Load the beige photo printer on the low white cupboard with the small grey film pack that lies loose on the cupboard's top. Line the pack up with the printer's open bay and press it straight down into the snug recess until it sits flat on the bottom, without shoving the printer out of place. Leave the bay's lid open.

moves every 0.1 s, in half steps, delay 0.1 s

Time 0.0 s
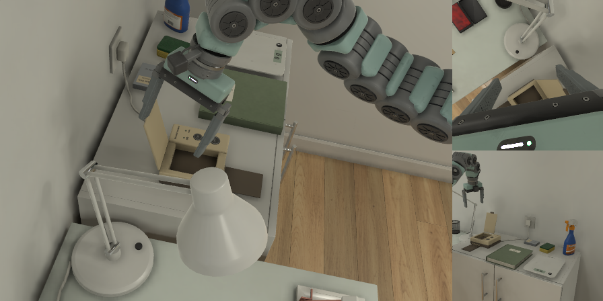C548 R501663396474596487414483548110e571614410

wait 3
B504501493
B514502479
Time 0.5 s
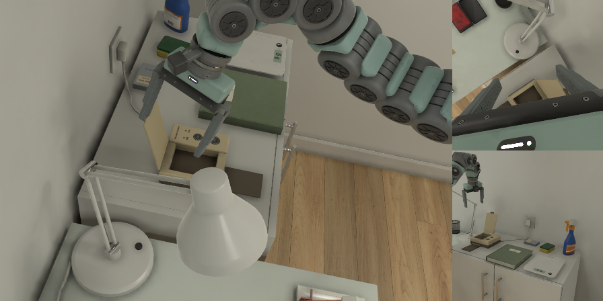C548 R501664397474596487414483548110e570614411

B527502461
B536503448
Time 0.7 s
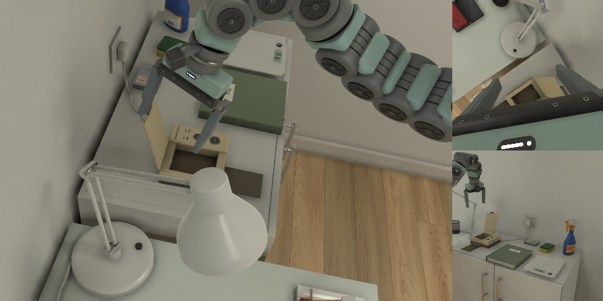C548 R500664402473596488415483550110e569614414

B540503441
B540503442
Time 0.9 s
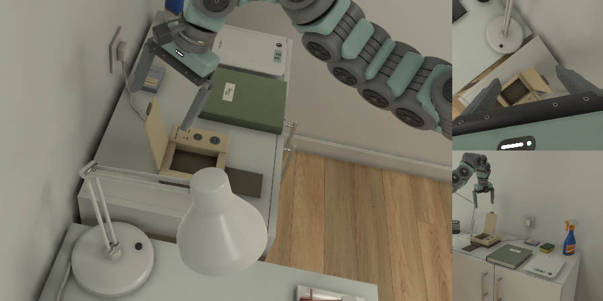C548 R492664422472596490421483559110e561614430

B535503449
B525503463
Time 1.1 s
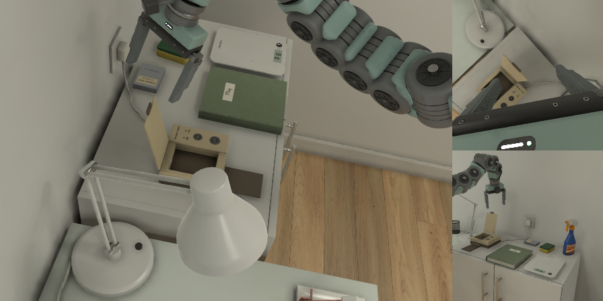C548 R487663440471596493426483565110e557614441

B510501481
hold
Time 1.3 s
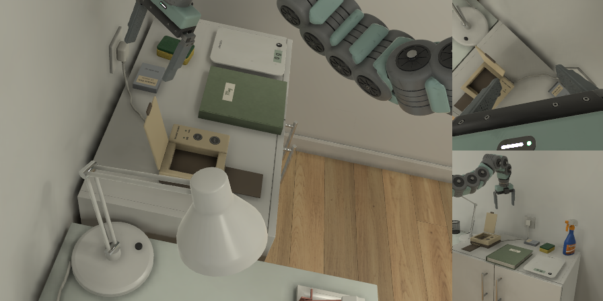C548 R485663449471596494429483568110e556614444

hold
hold
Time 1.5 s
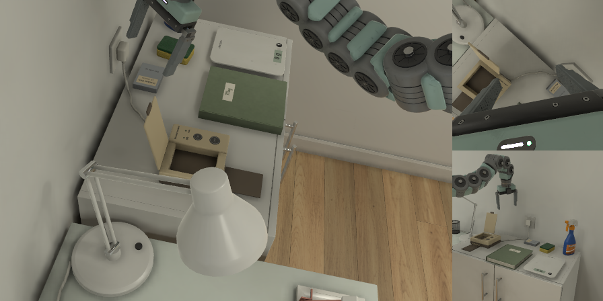C548 R486664451471596494430483569110e557614446

hold
hold
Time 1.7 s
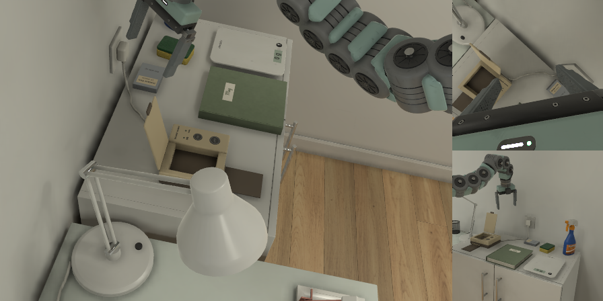C548 R486664450471596494430483569110e557614445

R500502502
R501510514498508502500
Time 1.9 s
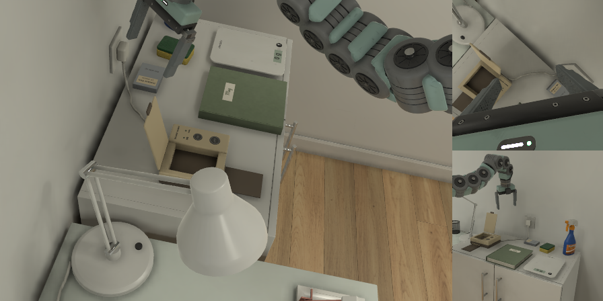C548 R486664450471596494430483569110e557614445

R501520528498516502500
R502532546496522504500
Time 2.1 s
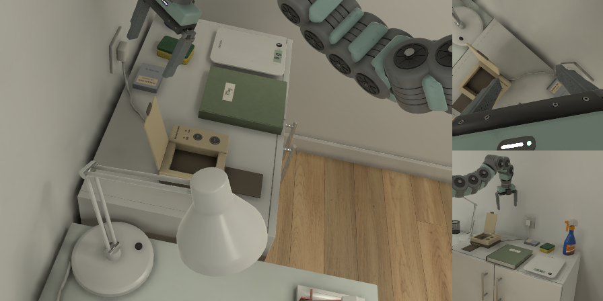C548 R486666453470595495434483573110e558615446

R502538556496528506500
R505544566496534506500
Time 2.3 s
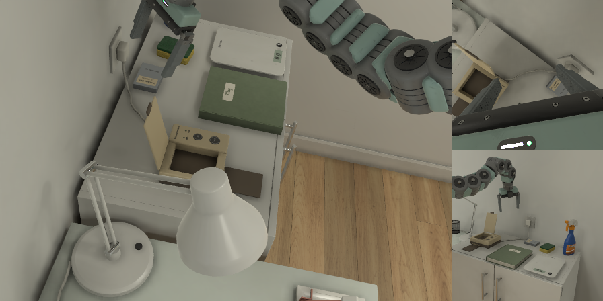C548 R486670459468595496441483579110e560617448

R503546566494534506500
R501546566494534508500e519534525
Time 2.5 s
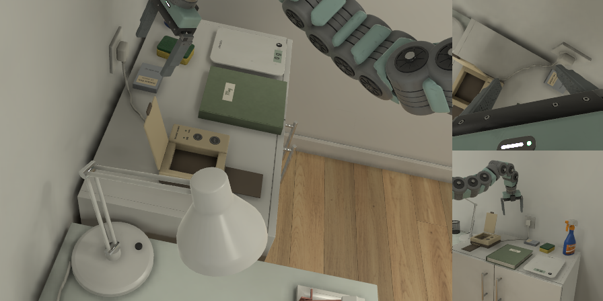C548 R487675466466594498452485586110e561620450

R503548566494534508500e519536525
R503548566492534508500
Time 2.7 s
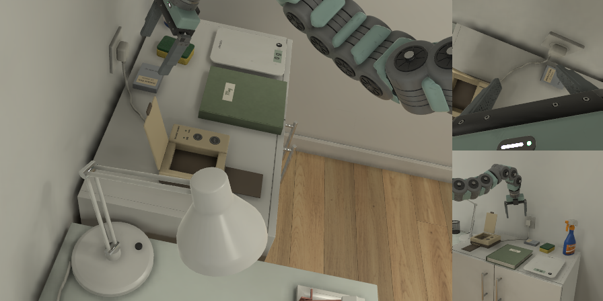C548 R487678471465594499460486591110e562621451

R503548566492534508500
R503546568494534510500
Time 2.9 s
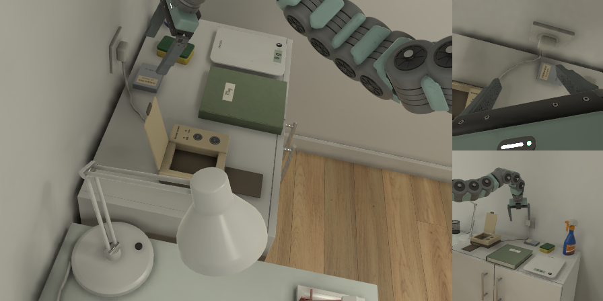C548 R487685480462592501475488596110e563625454

R505550566492534510500
R501550564492534510500
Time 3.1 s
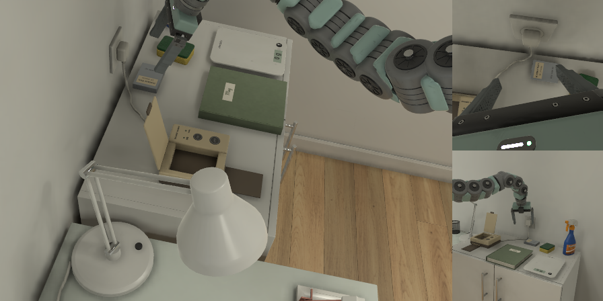C548 R488690487459591503487491599110e564627456

R498552556492534510500
R492554540494532510500e484512491
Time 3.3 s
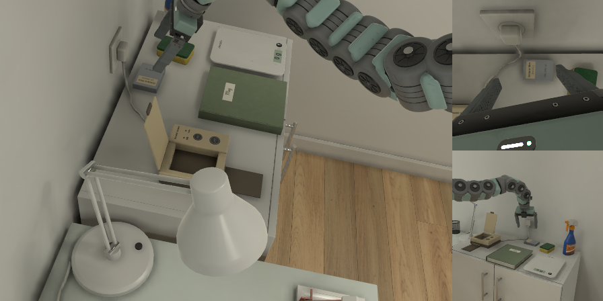C548 R488694492458591504496494600110e564628456

R491556528494530508500
R489548514494524506500
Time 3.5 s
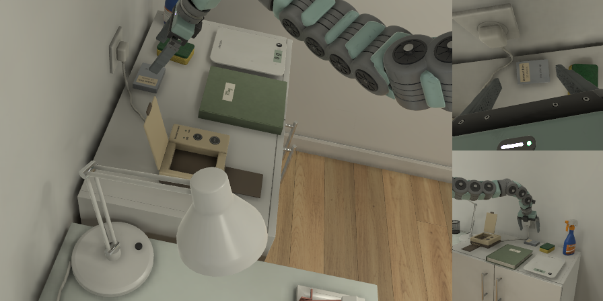C548 R487701496455589506510498599110e561629455

R492534508496516506500
R494514504500508504500
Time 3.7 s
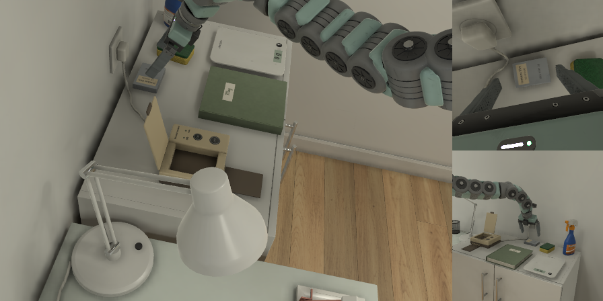C548 R486705497455589507515500599110e560629455

hold
hold
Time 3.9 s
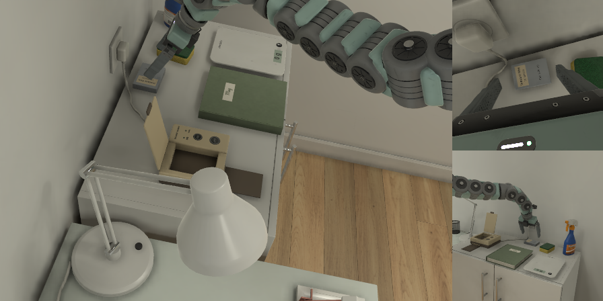C548 R485706497454588508517500598110e559630454

hold
R496520504
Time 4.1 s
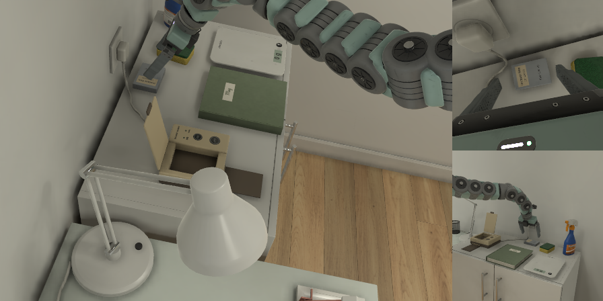C548 R486706497454588508517500598110e559630454

R492538508500502500500
R490546510
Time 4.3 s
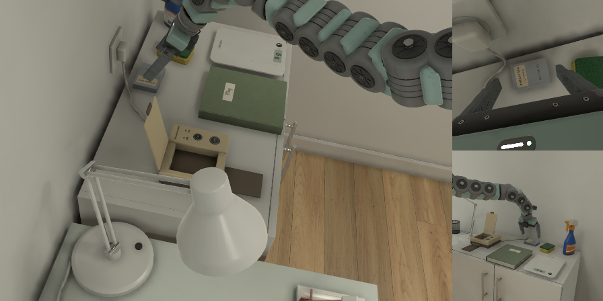C548 R485710498454588508518500598110e557631454

R492546508
R492540504
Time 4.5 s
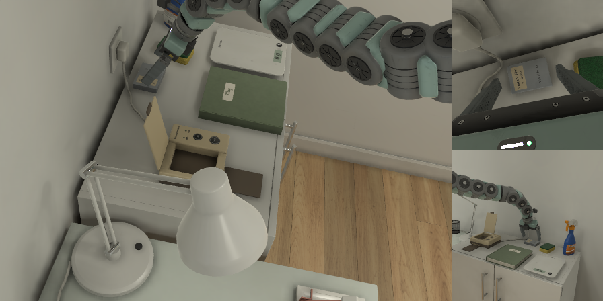C548 R484714498454588508518500598110e556631455

R492532502
R496520502
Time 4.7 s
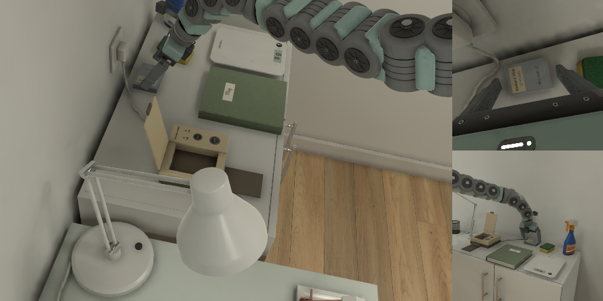C548 R483718499454588508518500598110e554632457

hold
hold
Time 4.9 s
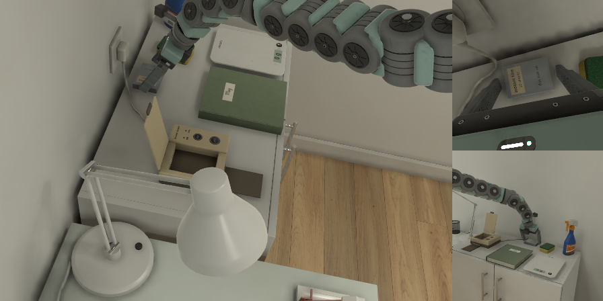C548 R483719499454588509518500598110e553632457

R500500498500500500477
hold
R500500500
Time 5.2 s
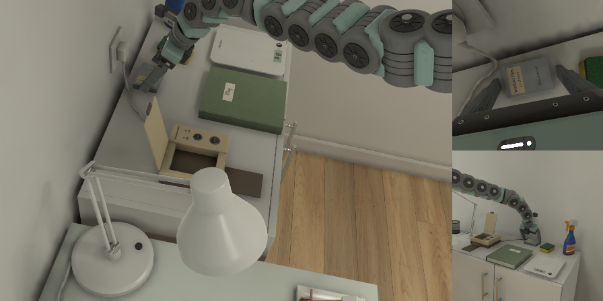C548 R483719499454588509518500598110e553632457

hold
hold
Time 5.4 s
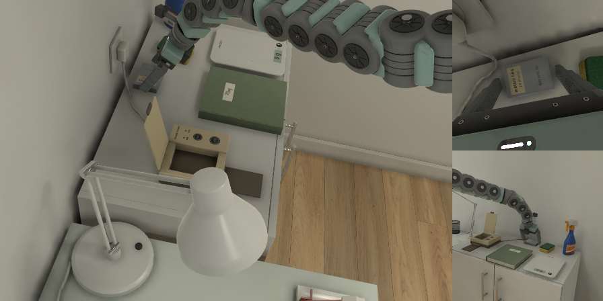C548 R483719499454588509518500598099e553632457

hold
hold
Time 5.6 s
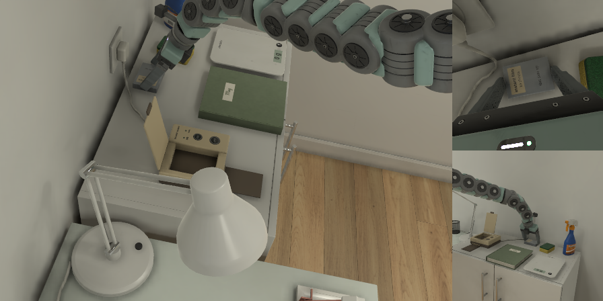C548 R483719499454588509518500598092e553632457

hold
R500496500
R504478496e511500488
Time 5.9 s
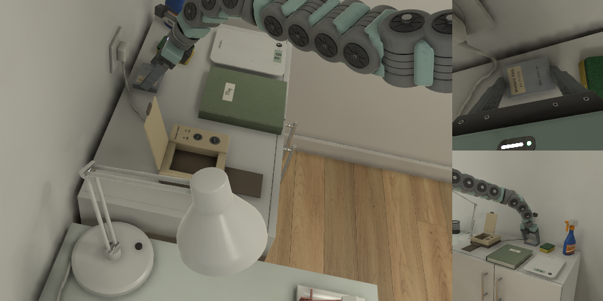C548 R483719499454588509518500598091e553632457

R506456492e519498481
R515450485
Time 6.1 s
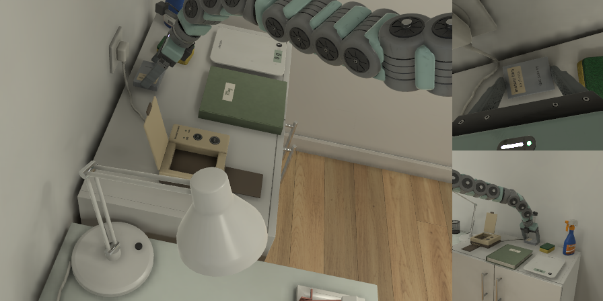C548 R484715498454588509518500598091e555632455

R517450481
R513470487
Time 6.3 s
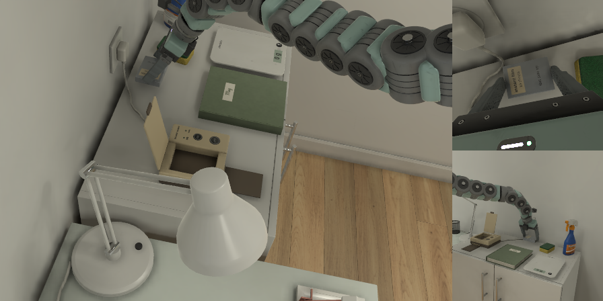C548 R486710496454588509519500598091e559632453

R502488494
hold
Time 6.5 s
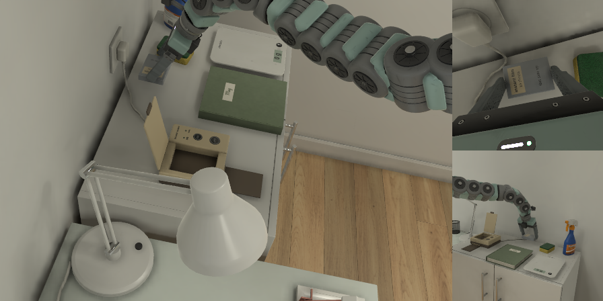C548 R486708496454588509518500598091e560631452

hold
hold
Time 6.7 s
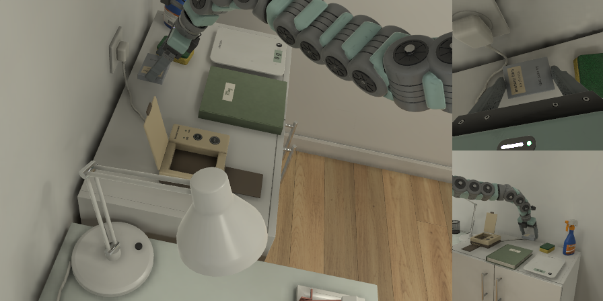C548 R486708496454588508518500598091e559631452

R512494491502492498504
R527490479502484496500
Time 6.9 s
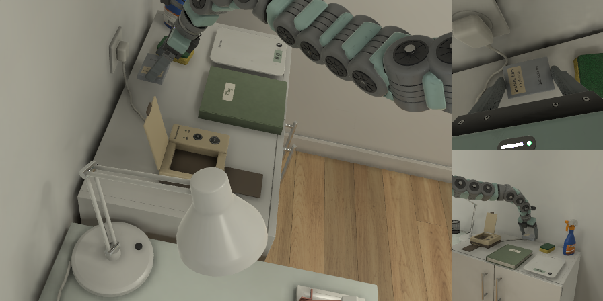C548 R486707495454588508516499599091e561631452

R545488468502474492500
R556482460502466490500
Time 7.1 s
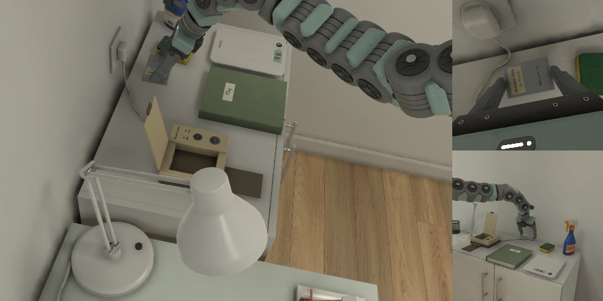C548 R490707493455589506511498599091e563632452

R562480457503462488500e571512535
R562482453500462490500e572516547
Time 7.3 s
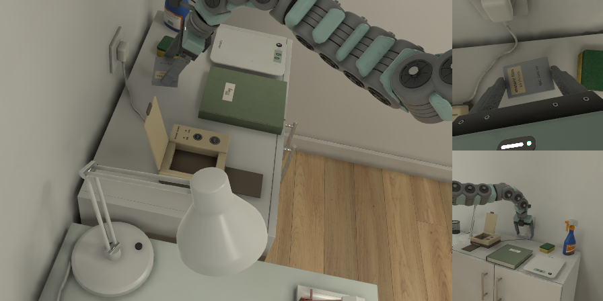C548 R495704488458591503498496600091e570633454

R562482453496460490500e564518549
R564482453496460492500
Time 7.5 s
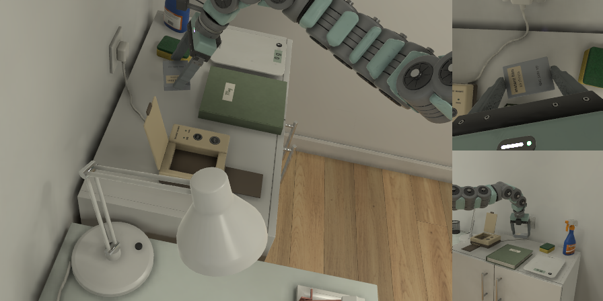C548 R504702482463593497481496598091e581636460

R562478457496460494500
R564480455496462492500
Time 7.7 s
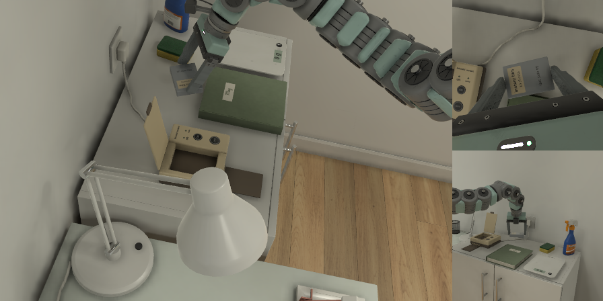C548 R510700477465593491467496594091e587636463

R556480454496462494500
R546480448496460496500
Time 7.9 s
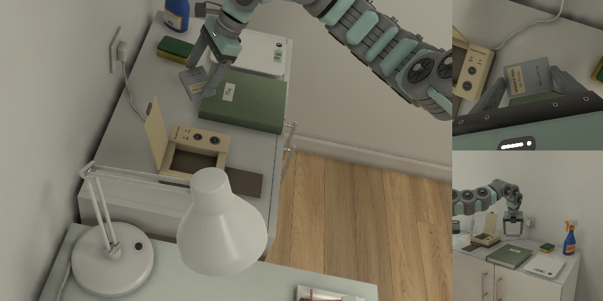C548 R516698472469594487454497589091e591636465

R534484443496460496500
R523488439494460498500
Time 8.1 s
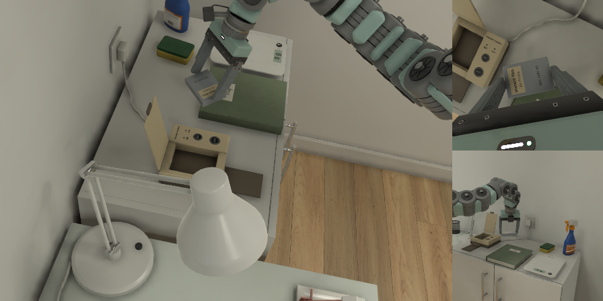C548 R520696468471594483445498583091e593635466

R509492434494460498500
R499494430494460500500
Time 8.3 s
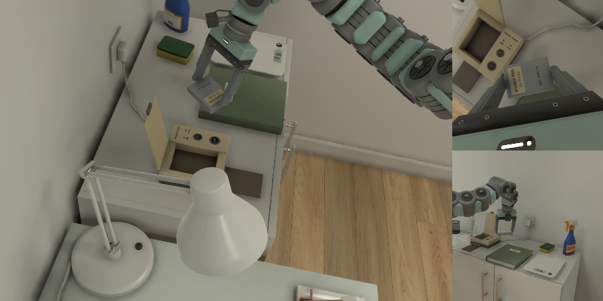C548 R522695461475594478433500575091e593636466

R487494423494460502500
R485496425494462502500
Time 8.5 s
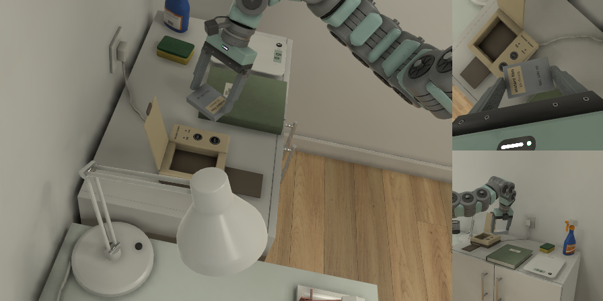C548 R521695452479594471421501561091e589637464

R485500423492462502500
R485500423492462504500
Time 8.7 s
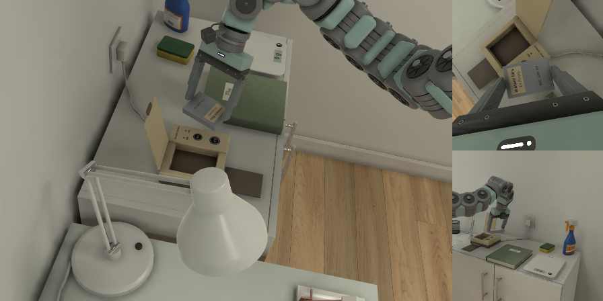C548 R520695446482593468415502553091e587637463

R483498423492462506500
R485500423492462506500
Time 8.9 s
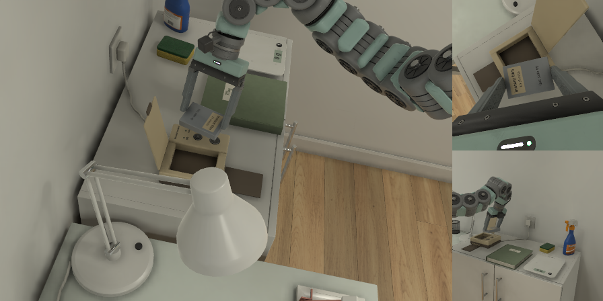C548 R518695435486591461407502537091e580639458

R487510427492464506500
R487520435492468506500
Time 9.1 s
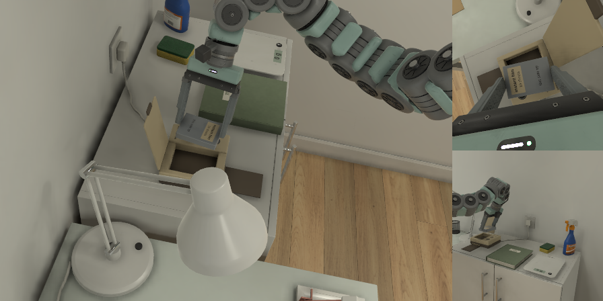C548 R516696428490590457403501524091e576641455

R490530458494480504500
R495536482498492502500
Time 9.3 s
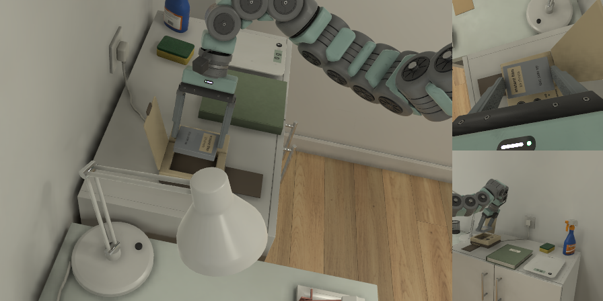C548 R515699422493588454401500515091e574643452

R500526496
hold
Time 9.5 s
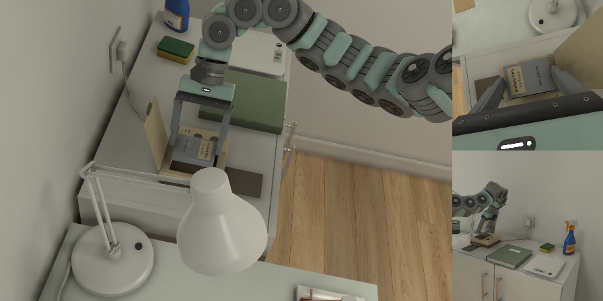C548 R515702421493588454401500514091e574645451

R500500502e510464502
hold
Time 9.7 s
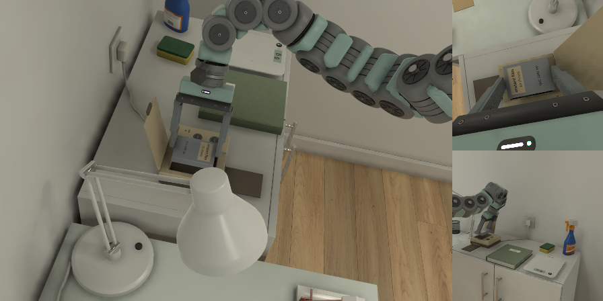C548 R515702422493588454401500514091e574645451

hold
hold
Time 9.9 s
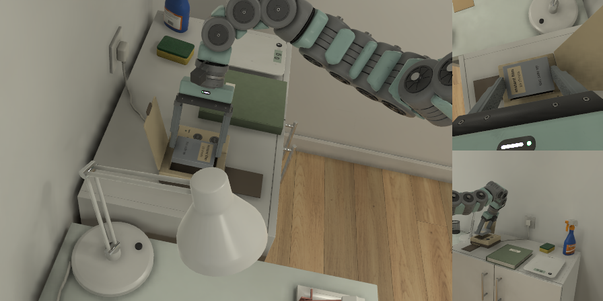C548 R515702422493589454401499515091e575640451

hold
hold
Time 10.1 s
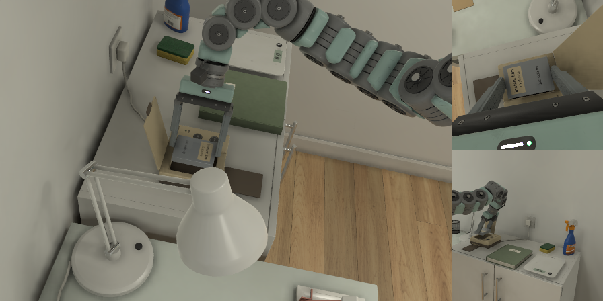C548 R515702422493589454401499515091e575640451

R500512502498500500500
R500522502498498500500
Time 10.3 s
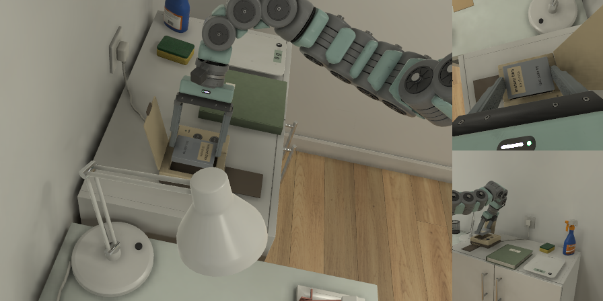C548 R515703422493588454401500515091e575641451

R502528500
R500526500
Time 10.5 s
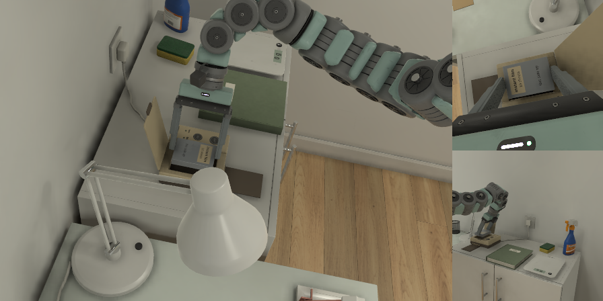C548 R515705422493588453401500514091e574642451

R500524502
R498520502500500500510
